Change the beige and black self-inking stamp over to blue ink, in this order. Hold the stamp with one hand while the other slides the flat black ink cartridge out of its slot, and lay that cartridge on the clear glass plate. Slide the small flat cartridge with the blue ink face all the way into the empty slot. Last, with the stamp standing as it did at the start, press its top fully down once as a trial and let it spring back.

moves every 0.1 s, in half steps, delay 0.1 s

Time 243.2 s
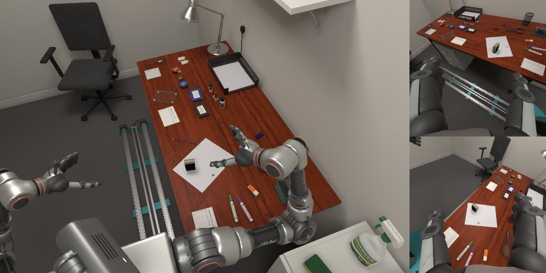C553 R508684379436548560557477579126t500425645i523574647m500574647r477574647e571733325 L373705372553552567571515431126t500576645i523426647m500426647r477426647e294737307

hold
B502500497
B507500490
B515500481
B523500471
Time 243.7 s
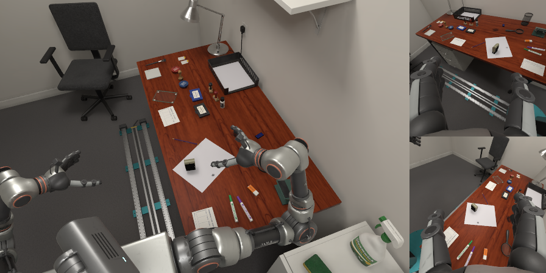C553 R510683379437548561558477578126t500425645i523574647m500574647r477574647e571733324 L374705374555552566570515430126t500576645i523426647m500426647r477426647e294737310

B530501461
B537502452
B543504445
B549507439
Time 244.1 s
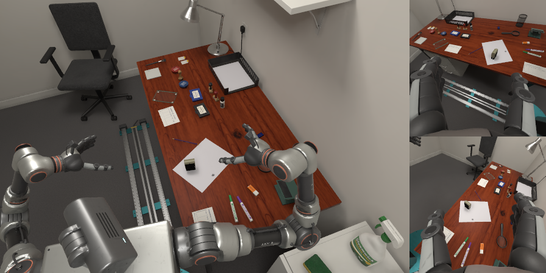C553 R520684381445548569568477570126t500425645i523574647m500574647r477574647e574733320 L385705394562552558560515422126t500576645i523426647m500426647r477426647e296737337

B554509433
B559512427
B561517423
B562522421
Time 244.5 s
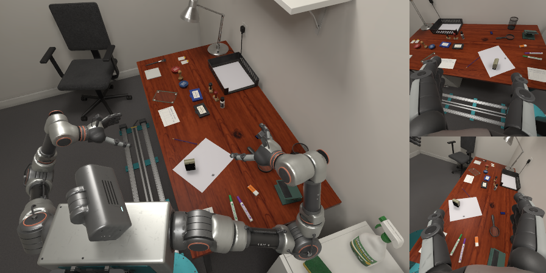C553 R532684383461548579581477554126t500425645i523574647m500574647r477574647e573733312 L403705424573552544543515411126t500576645i523426647m500426647r477426647e304737384

B562525420
B561529420
B558533421
B554535423
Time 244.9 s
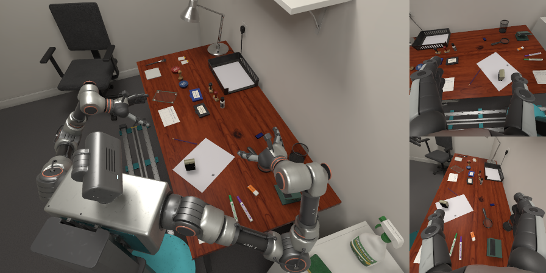C553 R540684381481548586592477533126t500425645i523574647m500574647r477574647e563733302 L424705451582552525520515403126t500576645i523426647m500426647r477426647e320737436

B549535426
B543535431
B537534437
B531532444
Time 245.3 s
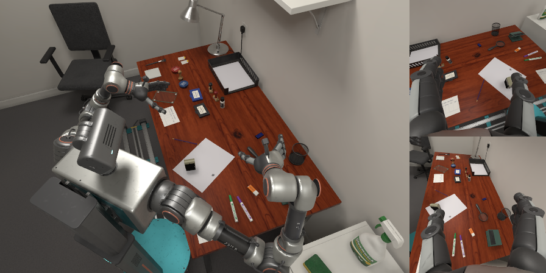C553 R540684376500548588597477512126t500425645i523574647m500574647r477574647e545733293 L443705470585552506498515401126t500576645i523426647m500426647r477426647e339737479

B525528452
B520523460
B514519469
B509514478
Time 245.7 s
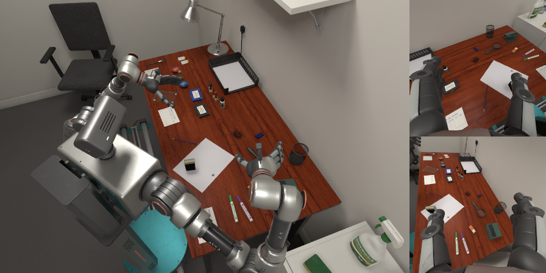C553 R537684371512548587597477499126t500425645i523574647m500574647r477574647e530733289 L454705478585552494484515402126t500576645i523426647m500426647r477426647e354737503

B505507488
hold
hold
hold
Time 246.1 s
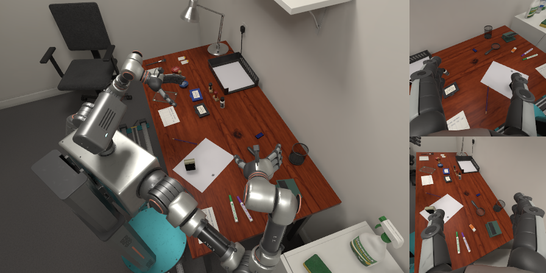C553 R536684369515548586597477496126t500425645i523574647m500574647r477574647e525733287 L456705479585552492481515403126t500576645i523426647m500426647r477426647e359737509

hold
hold
hold
hold
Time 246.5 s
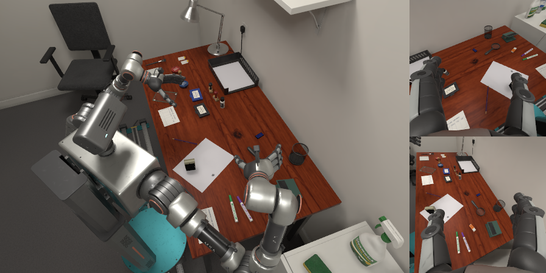C553 R536684369515548587597477496126t500425645i523574647m500574647r477574647e525733287 L456705479585552492482515403126t500576645i523426647m500426647r477426647e358737509

hold
hold
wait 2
R500504502
R501508506498496500500
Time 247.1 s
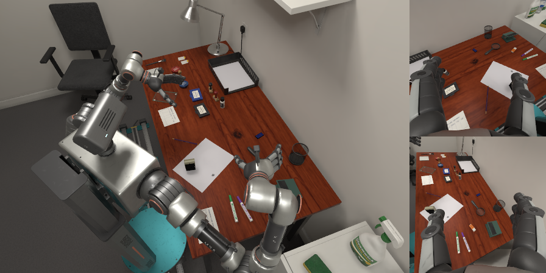C553 R536684369515548587597477496126t500425645i523574647m500574647r477574647e525733287 L456705478585552492482515403126t500576645i523426647m500426647r477426647e358737509

R503514514498492502500e504508509
R504520520498490502500e508512519
R503526524496488503500e508516521
R500530531494486503500e508516521
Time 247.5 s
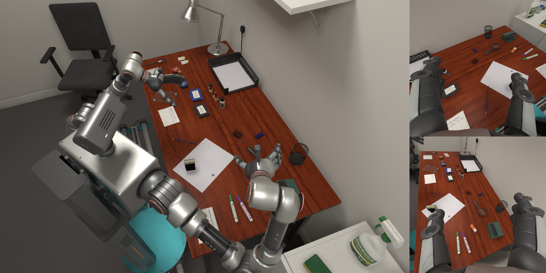C553 R536687372510549587598478501126t500425645i523574647m500574647r477574647e526735289 L456705478585552492482515403126t500576645i523426647m500426647r477426647e358737509

R499534537495482505500e511518528
R496540544494478503500e513522534
R492544552494476503500e513524538
R486546558494474503500e514524544
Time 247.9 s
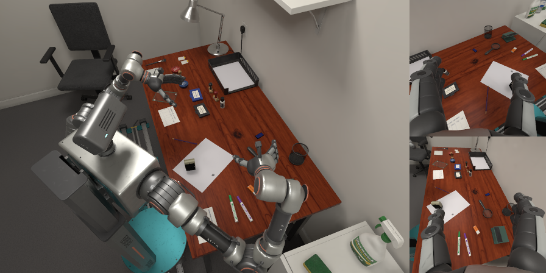C553 R536694380497553585597481515126t500425645i523574647m500574647r477574647e528738295 L456705478585552492482515403126t500576645i523426647m500426647r477426647e358737509

R479546563494470501500e518522550
R472548568494466501500e519520555
R465548572494464501500e518518562
R457548575494462499500e519514566
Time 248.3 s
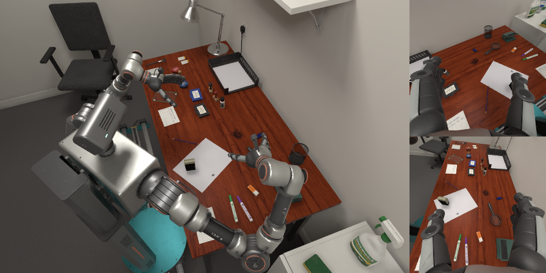C553 R531705393477556579591484537126t500425645i523574647m500574647r477574647e532743306 L456705478585552492482515403126t500576645i523426647m500426647r477426647e359737509

R449548575493458495500e521506567
R443548574493456493500e520504572
R436546571493456493500e518502574
R431544568493456493500e518496574
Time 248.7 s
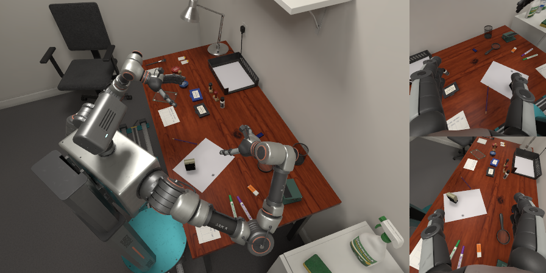C553 R520715409456562565575485565126t500425645i523574647m500574647r477574647e536745321 L456705478585552492482515403126t500576645i523426647m500426647r477426647e358737509

R428544560492456491500e518490572
R427544553492456489500e515484570
R429544546491458487500e513480567
R434544537491460487500e512476561
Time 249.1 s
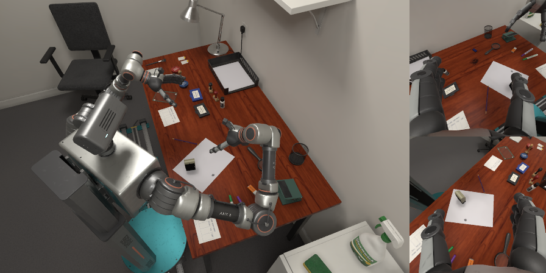C553 R504725422442569543548486587126t500425645i523574647m500574647r477574647e540743337 L456705478585552492482515403126t500576645i523426647m500426647r477426647e359737509

R438544528491462485500e511472559
R445542521489464486500e509470557
R452540515490466488500e506470552
R459538512491470487500e506470544
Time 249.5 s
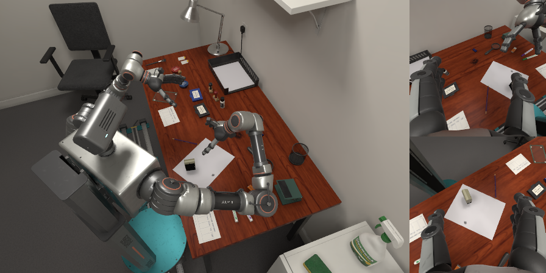C553 R490735429440578520518489598126t500425645i523574647m500574647r477574647e543737351 L456705478585552492482515403126t500576645i523426647m500426647r477426647e358737509

R467536506491474487500e505472538
R474532503491478487500e504474532
R480528500494482489500e501476528
R485522499494484491500e502480522
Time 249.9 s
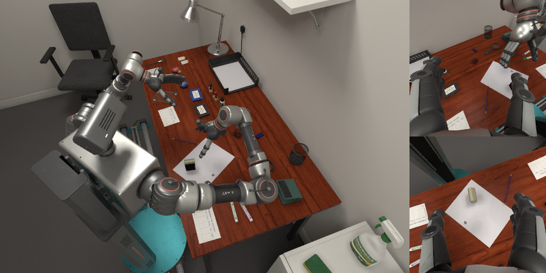C553 R483743430445584502497496600126t500425645i523574647m500574647r477574647e544730360 L456705478585552492482515403126t500576645i523426647m500426647r477426647e358737509

R489516498495488495500e501482516
R494512499497492496500e500490510
R498508498497496496500e501494506
hold
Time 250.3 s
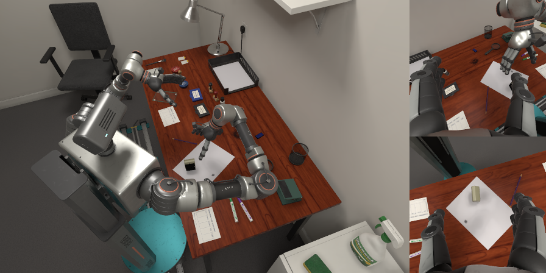C553 R480747429450586494487499599126t500425645i523574647m500574647r477574647e544727363 L456705478585552492482515403126t500576645i523426647m500426647r477426647e358737509

R500498500500500500500
hold
hold
R490532500t500502500i500498500m500498500r500498500
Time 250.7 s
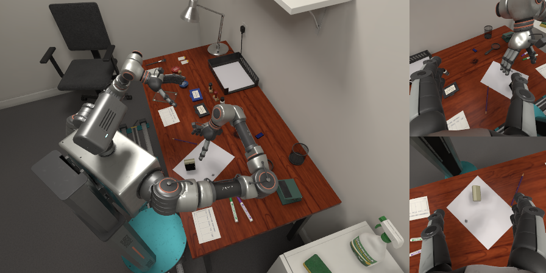C553 R480747429451587493487500599126t500425645i523574647m500574647r477574647e544726364 L456705478585552492482515403126t500576645i523426647m500426647r477426647e358737509

R482564499t500508500i500492500m500492500r500492500
R477576498t500512500i500488500m500488500r500488500
R479570496502500500500t500511500i500489500m500489500r500489500
R487542496t500509499i500489499m500489499r500489499
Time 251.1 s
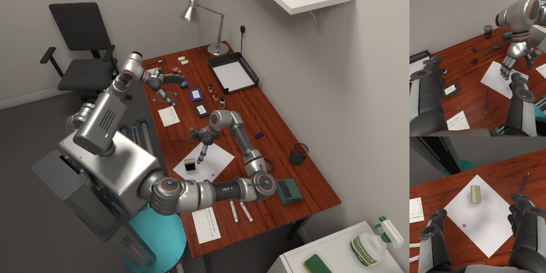C553 R477758429450587493487500599117t500431646i523566647m500566647r477566647e542732363 L456705478585552492482515403126t500576645i523426647m500426647r477426647e358737509

R496514499t500507499i500489499m500489499r500489499
Rt500506500i500489500m500489500r500489500
Rt500506500i500488500m500488500r500488500
Rt500507500i500487500m500487500r500487500
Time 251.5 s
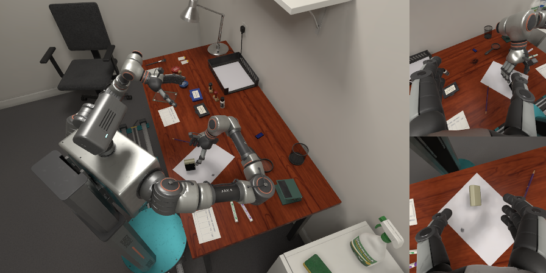C553 R475764429451587494487500599094t500441645i523553646m500553646r477553646e542735362 L456705478585552492482515403126t500576645i523426647m500426647r477426647e358737509

Rt500508500i500488500m500488500r500488500
Rt500509500i500495500m500495500r500495500
Rt500510500i500496500m500496500r500496500
Rt500510500
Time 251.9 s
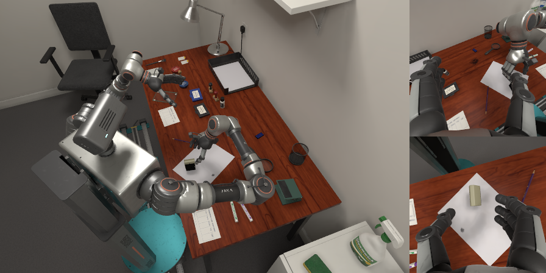C553 R475764429451587494487500599075t500448645i523540647m500540647r477540647e542735362 L456705478585552492482515403126t500576645i523426647m500426647r477426647e358737509

Rt500502500i500499500m500499500r500499500
Rt500506500i500495500m500495500r500495500
Rt500500499i500499500m500499500r500499500
Rt500504499
Rt500505500i500501500m500501500r500501500
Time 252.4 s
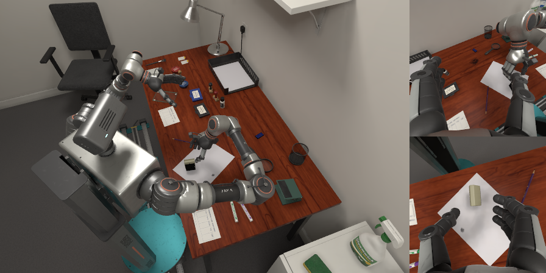C553 R475764429451587494487500599063t500456645i523537647m500537647r477537647e542735362 L456705478585552492482515403126t500576645i523426647m500426647r477426647e358737509

R489518496t500510500i500495500m500495500r500495500
R472542493t500509499
R466552490t500501500i500499500m500499500r500499500
R470550493498500500500t500503500i500498500m500498500r500498500
R475544495t500509499i500495499m500495499r500495499
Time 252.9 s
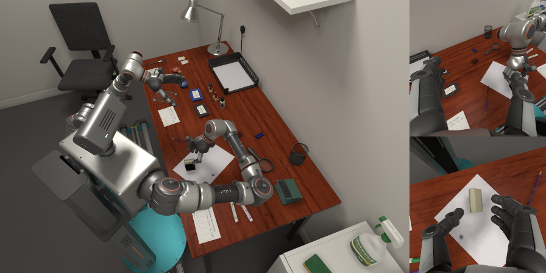C553 R470771428451587494487500599052t500464645i523534647m500534647r477534647e540739361 L456705478585552492482515403126t500576645i523426647m500426647r477426647e358737509

R479536496t500501500i500499500m500499500r500499500
R487524496t500504500i500498500m500498500r500498500
Rt500498500i500501500m500501500r500501500
hold
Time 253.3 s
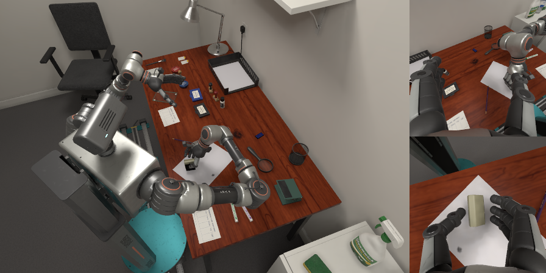C553 R466779427451587493487501599047t500467644i523532646m500532646r477532646e538743361 L456705478585552492482515403126t500576645i523426647m500426647r477426647e359737509

Rt500499500
Rt500501500i500499500m500499500r500499500
Rt500504500i500496500m500496500r500496500
hold
Rt500504500i500496500m500496500r500496500
Rt500504500i500496500m500496500r500496500
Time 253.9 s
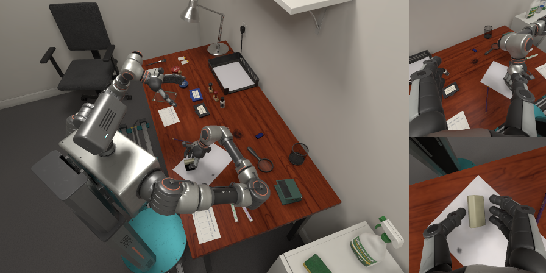C553 R466779426451587493487501599043t500469645i523529646m500529646r477529646e538743361 L456705478585552492482515403126t500576645i523426647m500426647r477426647e358737509

Rt500504500i500496500m500496500r500496500
Rt500504500i500496500m500496500r500496500
Rt500504500i500496500m500496500r500496500
Rt500504500i500496500m500496500r500496500
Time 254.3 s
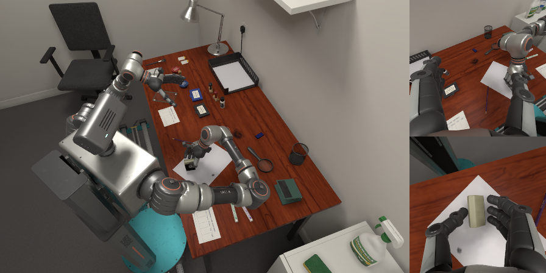C553 R466779426451587493487501599035t500473645i523525646m500525646r477525646e538743361 L456705478585552492482515403126t500576645i523426647m500426647r477426647e358737509

Rt500504500i500496500m500496500r500496500
Rt500504500i500496500m500496500r500496500
Rt500499500i500496500m500501500r500496500
Ri500496500m500501500r500501500
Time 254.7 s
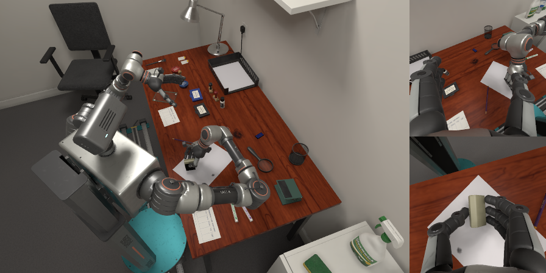C553 R466779426451587493487501599028t500476645i523521646m500522646r477522646e538743361 L456705478585552492482515403126t500576645i523426647m500426647r477426647e358737509

Ri500496500
Ri500496500
Rt500502500i500501500m500499500r500499500
Rt500514496i500495498m500494498r500493498
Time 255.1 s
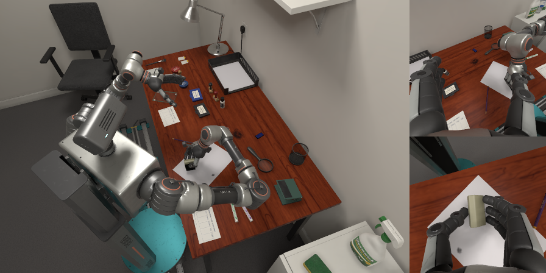C553 R466779426451587493487501599031t500474645i523517646m500523646r477522646e538743361 L456705478585552492482515403126t500576645i523426647m500426647r477426647e358737509

Rt500518494i500493498m500491498r500490498
Rt500514495m500493498r500492498
Rt500516494i500491497m500491498r500490497
Rt500518493i500490496m500490497r500488496
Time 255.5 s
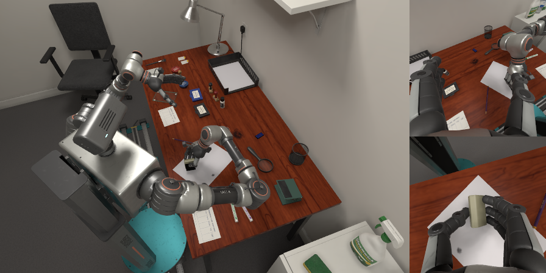C553 R466779427450587493487500599026t500477644i523517646m500521646r477521646e538743361 L456705478585552492482515403126t500576645i523426647m500426647r477426647e358737509

Rt500520492i500489496m500489497
Rt500521492i500488496m500488496r500486496
Rt500522491m500487496 Lt500503498i500503500m500503500r500503500
Rt500523491 Lt500511494i500505501m500504500r500505501
Rt500523490i500488496r500486495 Li500519505m500504500r500519505
Rt500524490m500487496r500485495 Li500519505m500505501r500519505
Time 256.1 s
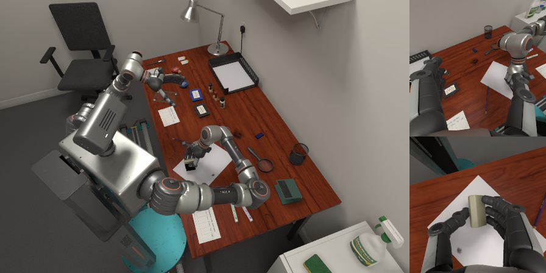C553 R466779426450587493487500599025t500478644i523516646m500520646r477520646e538743361 L456705478585552492482515403126t500578644i523429647m500429647r477429647e358737509

Li500519504m500506501r500519504
Rt500525489i500487495m500486495 Li500519502m500507501r500519502
Rr500484494 Li500519501r500519501
Rt500526489i500486495m500485495 Li500519500m500505500r500519500
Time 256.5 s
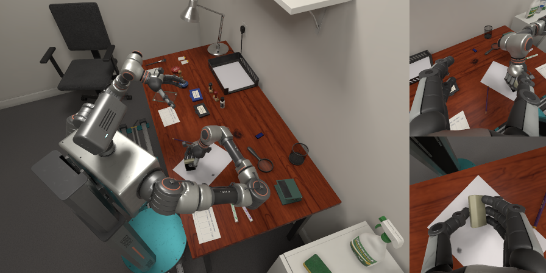C553 R466779426450587493487500599025t500478644i523516646m500520646r477520646e538743361 L456705478585552492482515403126t500586639i523450652m500435648r477450652e358737509

Rt500526488 Li500519499m500505500r500519499
Rt500527488r500483494 Li500519498m500505500r500519498
Rm500484495 Li500519497m500505499r500519497
Rt500528487i500485494m500484494 Li500518496m500505499r500518496
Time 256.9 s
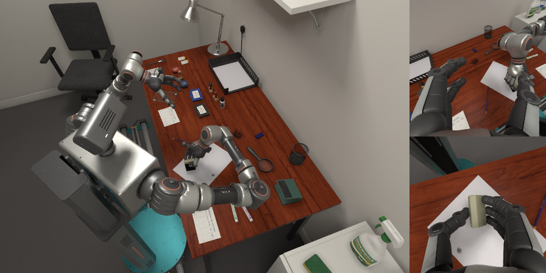C553 R466779426450587493487500599025t500478644i523516646m500520646r477520646e538743361 L456705478585552492482515403126t500587639i523472651m500441648r477472651e358737509

Li500518495m500505499r500518495
Lt500501499i500517493r500517493
R500482500 L504504501494500501500t500502500i500517493r500517493
R500456500 L509512502484500503500t500502499i500516492r500516492
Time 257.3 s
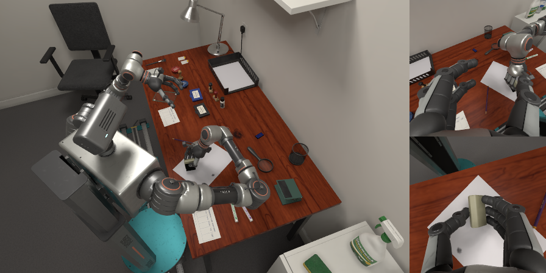C553 R466779426450587493487500599025t500478644i523516646m500520646r477520646e538743361 L456705478585552492482515403123t500587639i523493646m500447647r477493646e358737509

R500440502500502502500 L513516502478498504500i500515491r500515491
R505434503499504504500 L513516502476498503500t500499500i500513491r500513491
R511438502495506507500 L513516502476498503500t500499500i500509492r500509492
R515448503494508509500 L513516502478498504500t500501500i500507493r500507493
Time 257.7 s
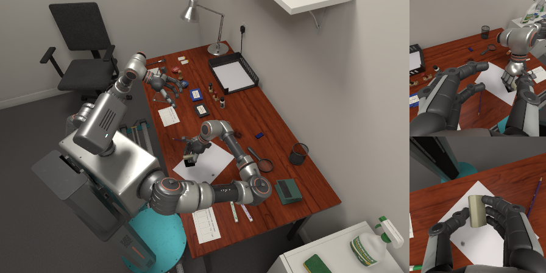C553 R466768427449586494488500599025t500478644i523516646m500520646r477520646e540739363 L458708479584553485482500402124t500589638i523511636m500447647r477511636e360741508

R518458507492512514500 L515516501478500504500i500504494r500504494
R520466508491516516500 L515516501476500504500t500501500i500503494r500503494
R524478510489520518500e507496474 L513516504476498504500t500499501i500503495r500503495
R529490511490522520500 L513516502478498502500i500502494r500502494
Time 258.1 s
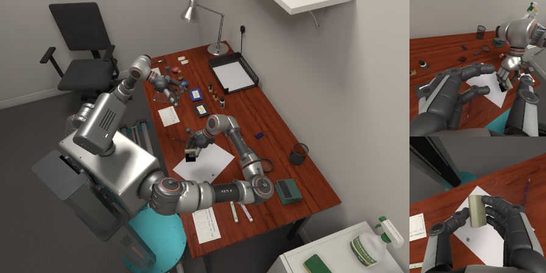C553 R470758428441580494497505600025t500478644i523516646m500520646r477520646e541736362 L461712479582552476483483403125t500590637i523518628m500447647r477518628e361745505

R532498510488524521500 L512516500478498502500t500498501i500502494r500502494
R532500510488524523500 L513516502478498504500i500502495r500502495
R532500510488524523500 L513516502478500504500t500499500i500502494r500502494
R530502509486524523500 L513518502478500504500t500501499i500501494r500501494
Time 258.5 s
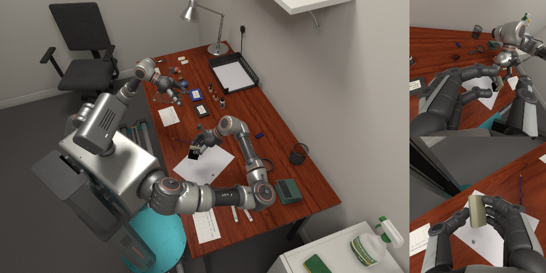C553 R476756430428570499513515598025t500478644i523516646m500520646r477520646e542738355 L464715479581549469485466407123t500588638i523521621m500447647r477521621e362749503

R530500510486524523500 L513516502478498502500t500502499i500501494r500501494
R530500510488524523500 L513516502476498503500i500501494r500501494
R530502509488524521500 L513516502476498504500i500501494r500501494
R530500509488524521500 L515516501478500504500t500499500i500501494r500501494
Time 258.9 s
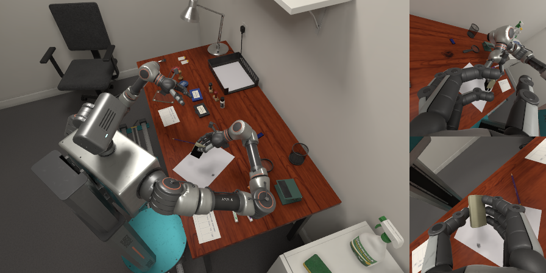C553 R483756433418556506526528592025t500478644i523516646m500520646r477520646e541741348 L466718479580545461487450414124t500589638i523522614m500447647r477522614e364753500

R530500510488524523500m500483494r500482493 L515518501478500504500i500500494r500500494e513524481
R530500510486524523500 L513518502478498504500i500500494r500500494
R530500509488524523500 L513516502478498502500t500501500i500500495r500500495
R528500509488524523500 L513516502478498502500i500500494r500500494
